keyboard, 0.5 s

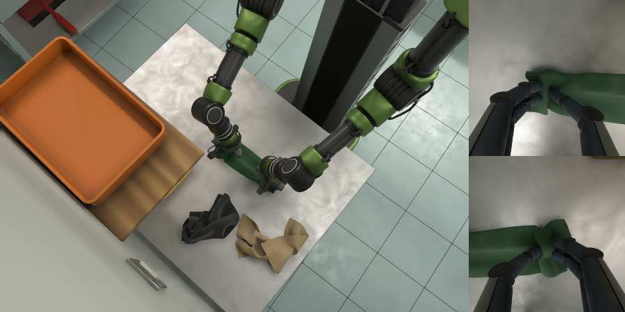R -28 1300 410, -2 100 1, -80 -3 60, 14, tips 0 -16 146, 12 16 148, -12 15 147. L 112 1301 307, 2 100 -2, -80 3 60, 11, tips 0 14 146, 12 -14 147, -12 -14 147. Base. Camera 2141, 0 96 28, 100 0 0

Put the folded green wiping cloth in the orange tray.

R> s1 x6 thumb 0 0 -1 index 0 4 0 middle 0 -7 -1 L> a1 x11 thumb 0 -2 0 index 0 6 0 middle 0 6 0
